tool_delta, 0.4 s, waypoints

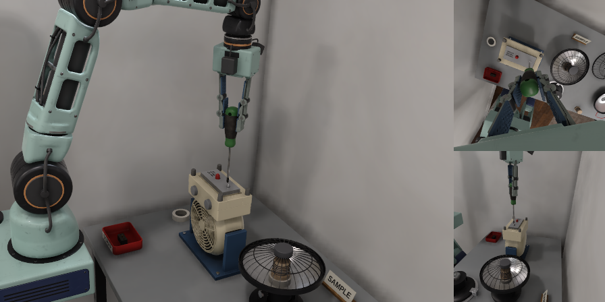R 41 430 1167, 0 100 1, 92 0 -40, 31. Base. Camera 841, 3 40 92, 100 -7 0

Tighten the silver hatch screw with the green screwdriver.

R499502500501500393491 B500500500
